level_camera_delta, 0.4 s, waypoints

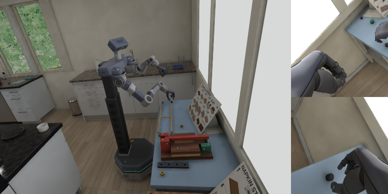R 181 843 1619, 12 98 -13, 90 -5 44, 20, tips 15 22 124, 15 71 125, 6 44 75, -10 40 66, -21 39 60. L 123 642 1860, 0 100 0, -95 0 31, 0, tips 15 -41 124, 24 -50 125, 6 -50 125, -10 -41 61, -21 -40 55. Base. Camera 887, -6 43 90, 99 13 0

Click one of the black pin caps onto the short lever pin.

R500526500499501499490t500508500i500494500m500500500r500500500l500500500 L500500500t500496499i499502500m500502499r499500500l500500500 B500500500
